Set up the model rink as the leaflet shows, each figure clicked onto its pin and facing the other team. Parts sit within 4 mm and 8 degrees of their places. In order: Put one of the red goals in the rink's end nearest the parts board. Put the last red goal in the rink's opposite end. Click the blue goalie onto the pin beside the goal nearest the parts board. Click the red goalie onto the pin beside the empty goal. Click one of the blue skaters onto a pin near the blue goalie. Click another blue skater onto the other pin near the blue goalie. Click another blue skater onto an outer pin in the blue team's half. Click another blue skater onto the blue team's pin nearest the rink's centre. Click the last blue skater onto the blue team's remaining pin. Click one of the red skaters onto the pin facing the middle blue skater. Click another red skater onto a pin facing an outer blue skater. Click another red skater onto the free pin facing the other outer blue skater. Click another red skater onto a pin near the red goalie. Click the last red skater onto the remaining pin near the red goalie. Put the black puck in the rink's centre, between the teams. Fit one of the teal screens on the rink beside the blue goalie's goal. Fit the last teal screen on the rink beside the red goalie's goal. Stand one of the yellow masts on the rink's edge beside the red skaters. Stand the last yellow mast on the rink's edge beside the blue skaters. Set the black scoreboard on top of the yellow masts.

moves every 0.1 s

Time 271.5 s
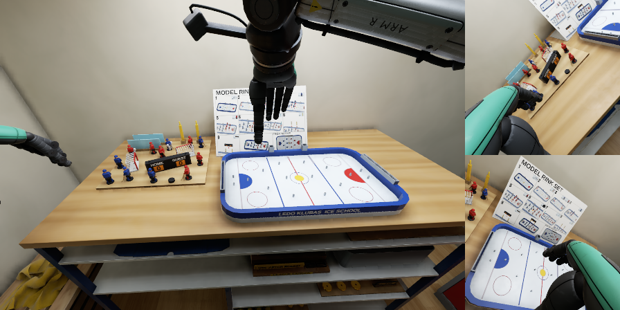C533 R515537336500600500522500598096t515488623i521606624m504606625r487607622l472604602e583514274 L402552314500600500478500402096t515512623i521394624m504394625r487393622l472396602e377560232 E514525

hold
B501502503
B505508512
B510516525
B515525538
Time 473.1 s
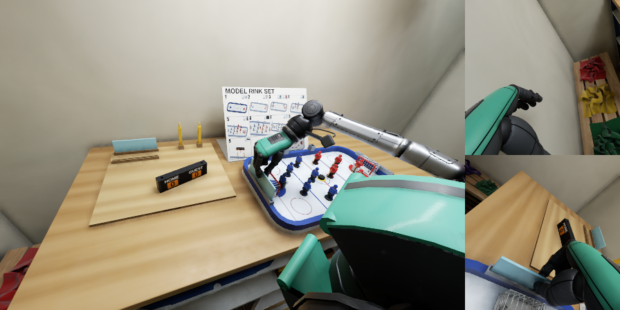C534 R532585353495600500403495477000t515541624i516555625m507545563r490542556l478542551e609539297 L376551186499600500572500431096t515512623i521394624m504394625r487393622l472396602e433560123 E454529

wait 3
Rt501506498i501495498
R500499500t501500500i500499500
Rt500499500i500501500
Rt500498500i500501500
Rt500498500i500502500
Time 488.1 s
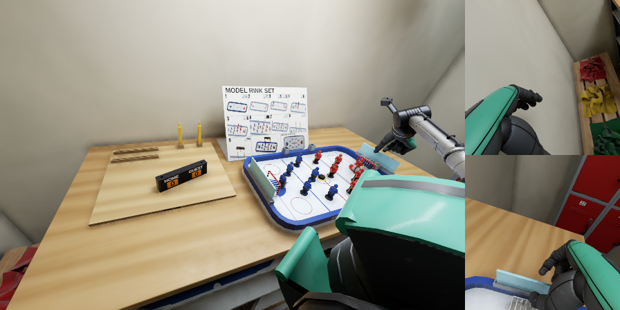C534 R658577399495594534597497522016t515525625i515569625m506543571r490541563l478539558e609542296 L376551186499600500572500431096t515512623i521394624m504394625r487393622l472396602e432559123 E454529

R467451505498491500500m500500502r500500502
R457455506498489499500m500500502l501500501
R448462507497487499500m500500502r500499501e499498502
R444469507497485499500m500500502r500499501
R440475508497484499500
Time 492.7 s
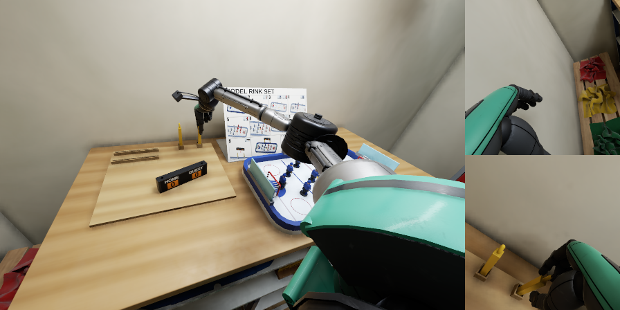C534 R474584418498600504468495595012t515528625i515567625m507543574r490540566l479539560e548543338 L376551186499600500572500431096t515512623i521394624m504394625r487393622l472396602e433560123 E454529

Rt500506500i500495500
Rt500506500i500495500
R500500500t500505500i500495500
Rt500505500i500495500
Rt500506500i501495500
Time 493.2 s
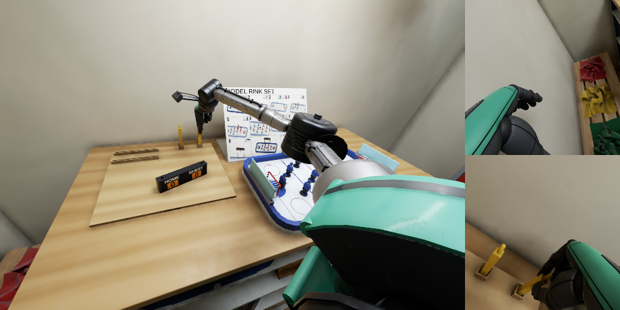C534 R474585418498600504468495595002t515535625i515560626m507543574r490540566l479539560e548543338 L376551186499600500572500431096t515512623i521394624m504394625r487393622l472396602e433560123 E454529

Rt500502500
R500498500t501505498i501495498
R500495500t501510496i501490496m500500497r500500497l500500498
R500488500t502514494i502488495
R500480500m500500497r500500497l501500497
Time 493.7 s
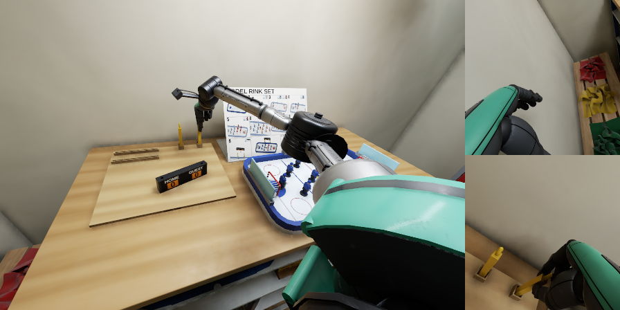C534 R474581418498600504468495595000t515537624i516559625m507543572r490540564l479539558e548543338 L376551186499600500572500431096t515512623i521394624m504394625r487393622l472396602e433560123 E454529

R501466500500501500500i502488496m500500497r500500497
R502455500t501513496m500500497l501501498
R503446500m500500497r500500497l500500498e495479500
R505443500e493476500
R508441500m500500497r500501497l500500498
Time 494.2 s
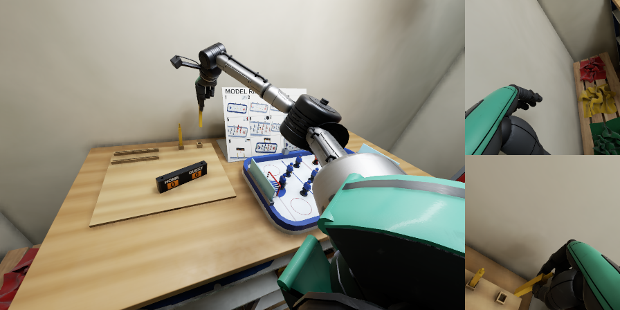C534 R475557418498600504469495595000t515537624i516559625m507544568r490540560l479539555e546535338 L376552186499600500572500431096t515512623i521394624m504394625r487393622l472396602e433560123 E454529

R511442499
R518445500m500500497r500501497l500501498
R526450500
R538465500m500501498r500501498l500501498
R550480499
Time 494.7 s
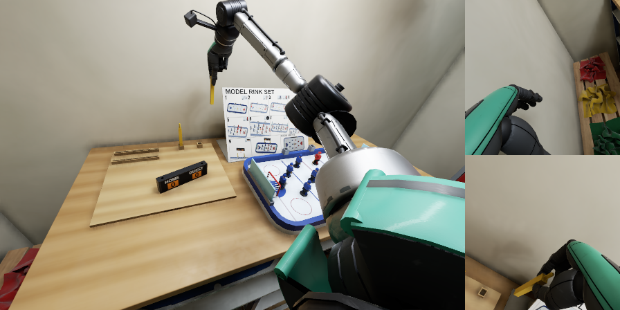C534 R489534418498600505468495595000t515537624i516559625m507544564r490541557l478541552e547526337 L376552187500600500572500431096t515512623i521394624m504394625r487393622l472396602e433560123 E454529

R558493500
R559498500m500501499r499502499l500501499
R559500499
R558499499e538505490
R558499499e534504488
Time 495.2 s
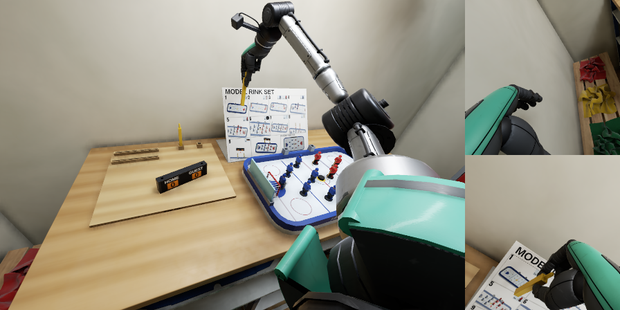C534 R518533418498600505468495595000t515537624i516559625m507545563r489543556l478542551e566529333 L376552187499600500572500431096t515512623i521394624m504394625r487393622l472396602e433560123 E454529

R559500499e531504486
R559500500e527504487
R559500500
R558501500
R559503499
